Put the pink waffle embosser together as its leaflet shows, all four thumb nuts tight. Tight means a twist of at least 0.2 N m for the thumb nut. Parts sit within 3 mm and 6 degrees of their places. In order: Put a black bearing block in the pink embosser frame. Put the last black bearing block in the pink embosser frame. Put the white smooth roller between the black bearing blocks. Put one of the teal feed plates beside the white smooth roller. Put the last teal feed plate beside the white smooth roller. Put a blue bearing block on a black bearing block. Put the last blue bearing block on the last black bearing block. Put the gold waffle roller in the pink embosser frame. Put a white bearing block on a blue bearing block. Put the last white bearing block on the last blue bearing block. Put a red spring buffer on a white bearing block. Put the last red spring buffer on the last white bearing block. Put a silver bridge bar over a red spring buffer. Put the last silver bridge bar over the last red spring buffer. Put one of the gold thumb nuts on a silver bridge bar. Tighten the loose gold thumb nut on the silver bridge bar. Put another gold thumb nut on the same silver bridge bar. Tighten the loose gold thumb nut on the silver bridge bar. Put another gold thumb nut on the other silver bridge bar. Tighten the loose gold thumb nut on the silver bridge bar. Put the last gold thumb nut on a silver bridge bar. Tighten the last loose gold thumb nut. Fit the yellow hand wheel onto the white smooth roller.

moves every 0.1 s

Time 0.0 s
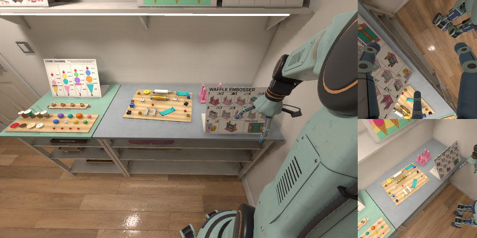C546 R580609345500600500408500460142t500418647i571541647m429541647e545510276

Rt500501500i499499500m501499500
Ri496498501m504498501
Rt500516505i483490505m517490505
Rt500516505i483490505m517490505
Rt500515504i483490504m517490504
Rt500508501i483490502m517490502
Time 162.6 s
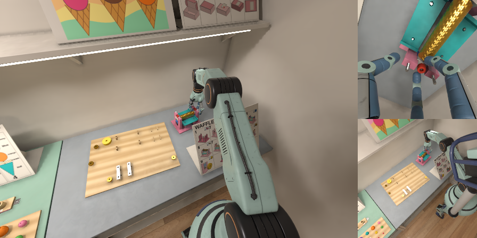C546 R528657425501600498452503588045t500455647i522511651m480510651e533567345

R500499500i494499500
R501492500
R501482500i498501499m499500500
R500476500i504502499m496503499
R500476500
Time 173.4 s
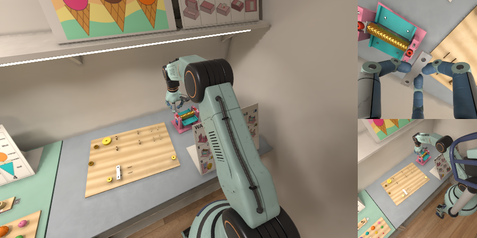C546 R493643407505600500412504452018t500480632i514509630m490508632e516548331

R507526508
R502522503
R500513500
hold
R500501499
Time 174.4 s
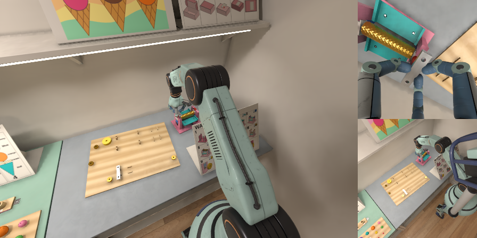C546 R495653409504600502413504451018t500480632i514509631m490508632e516553334

R501508500
R500505500501500501500
hold
hold
hold
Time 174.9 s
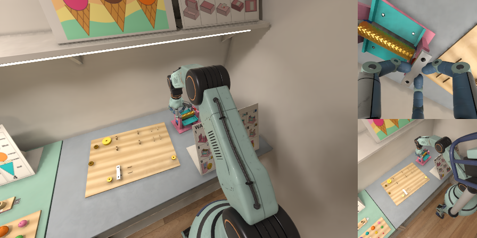C546 R495655409502600503413504451018t500480632i514509631m490508632e517553334

R499506500
R499511500
R500511500
R500507500
hold
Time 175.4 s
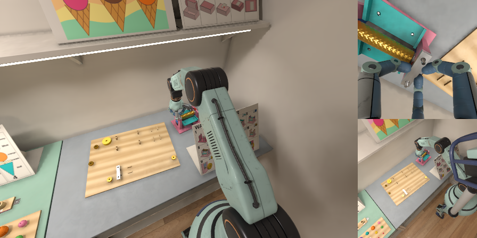C546 R495659409502600503413504451018t500480632i514509630m490508632e516555335

R500501500
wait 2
Rt500504498i501498500m500497499
Rt500500501i499500500m501500500
Rt500498500i502501500m498501500
Rt500496500i504502500m496502500
Rt500496499i505502500m495502500
Rm496501500
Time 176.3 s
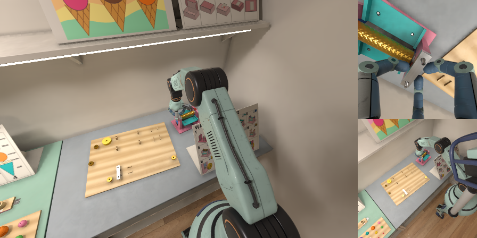C546 R495660409502600503413504451026t500475632i518511631m486511632e516555335

Rt500501500i502501501m494502501
Rt500501500i502500501m494502500
Ri502500502m495501501
hold
Rt500500501i501501501
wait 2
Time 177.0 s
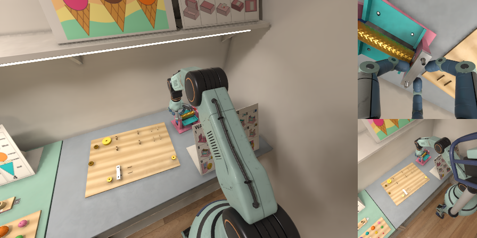C546 R495660409502600503413504451032t500476633i520512632m480512633e516555335

R500485500t500494500i506503500m494503500
R499468499
R496457496
R491457490t500499500i502501500
R478469477499501500500
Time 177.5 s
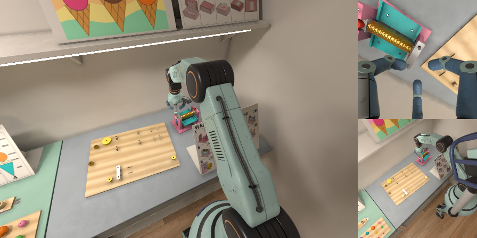C546 R493643407502600504413504451044t500470633i526515633m474515633e517547330

R465487463499503500500
R457499455499503500500
R456504454499503501500
R457508455499503501500
R457511455499503501500
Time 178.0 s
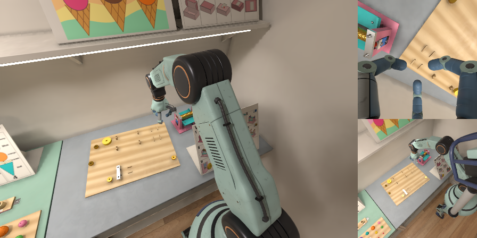C546 R474641387502600503411503455044t500470633i526515633m474515633e508538318

R458514456
R458516455499502501500
R458518455499503501500
R458518455499503501500
R458518456499503501500
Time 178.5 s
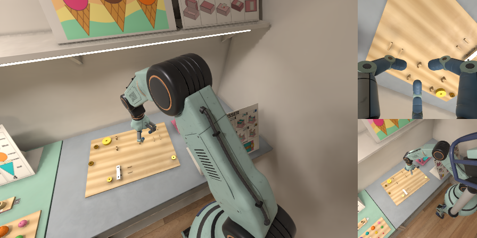C546 R448651361501600502408502460044t500470633i526515633m474515633e496538309

R458519456499503501500
R459518457499502501500
R459518456499502501500
R458519455499503501500
R460519457499503501500
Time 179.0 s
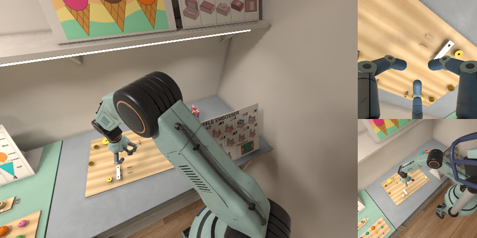C546 R425661337501600501406501465044t500470633i526515633m474515633e481544301

R466521464
R474525472500501501500
R485524484500501501500
R494519494
R500510499
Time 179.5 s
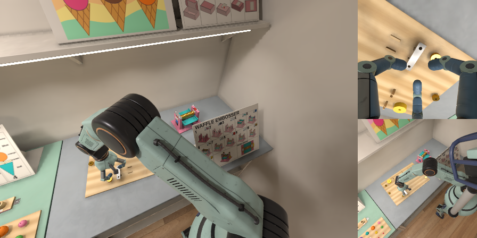C546 R413673324500600500406501467044t500470633i526515633m474515633e471553296

hold
R500500500
hold
R500501500
R501508498
